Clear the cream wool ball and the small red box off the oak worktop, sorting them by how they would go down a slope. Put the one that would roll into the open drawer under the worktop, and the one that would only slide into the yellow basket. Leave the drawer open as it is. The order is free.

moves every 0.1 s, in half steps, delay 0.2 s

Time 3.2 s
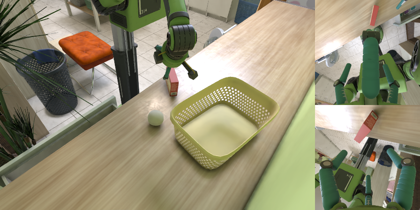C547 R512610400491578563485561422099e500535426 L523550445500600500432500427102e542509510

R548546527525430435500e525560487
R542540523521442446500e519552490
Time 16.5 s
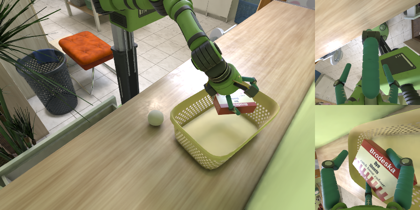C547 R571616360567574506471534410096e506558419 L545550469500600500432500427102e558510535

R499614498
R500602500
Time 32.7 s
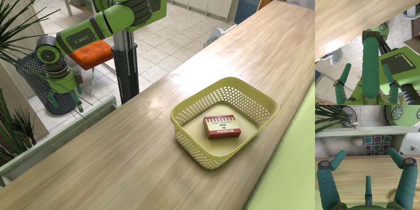C547 R422635372500600500522500598102e483558398 L545550469500600500432500427102e558511535

hold
hold
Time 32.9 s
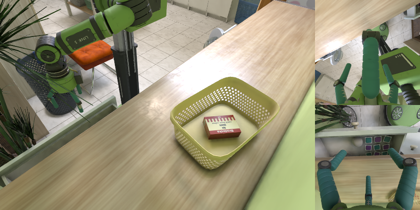C547 R422635372500600500522500598102e483558398 L545550468500600500432500427102e558511535

done
